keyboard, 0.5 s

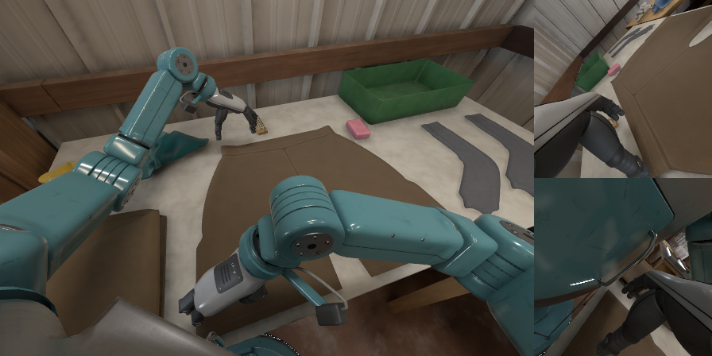R -58 387 59, -1 100 -1, -95 -1 -30, 90, tips 15 -6 124, 21 99 125, 4 99 125. L -93 385 501, 0 100 0, -94 0 -35, 90, tips 15 6 124, 21 -99 125, 4 -99 125. Base. Head 20 50. Camera 457, 0 77 64, 100 0 0

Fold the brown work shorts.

R> f6 L> f6 x1
